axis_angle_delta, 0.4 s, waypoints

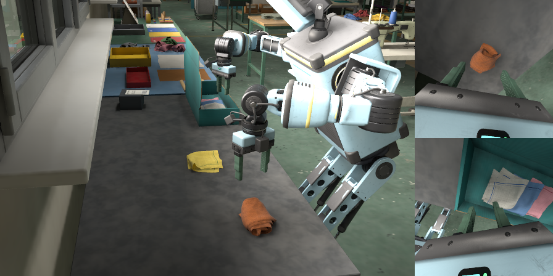R 385 -358 142, 1 0 -100, 51 -86 0, 40. L 483 463 161, 0 1 -100, -92 -40 0, 80. Base. Camera 801 1470 710, -17 -90 -40, -98 18 2

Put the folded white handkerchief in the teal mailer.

right position: -1.1 -1.6 -2.9; rotation: -0.01 0.00 1.00 27.7
left position: 0.0 0.0 0.0
base: 0.0 0.0 0.0
